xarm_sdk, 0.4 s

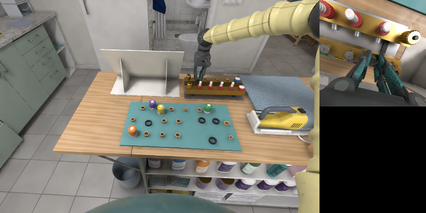R 903 -267 78, 0 0 -100, 8 100 0, 19. Base. Camera 131 -4 623, 70 -3 -72, -4 -100 0
arm.set_servo_cartesian([903.0, -267.4, 78.1, -179.9, 0.0, 175.2])
arm.set_gripper_position(144)
base.move(0.0, 0.0, 0.0)

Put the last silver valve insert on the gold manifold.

arm.set_servo_cartesian([903.2, -267.4, 77.6, -180.0, 0.1, 175.2])
arm.set_gripper_position(229)
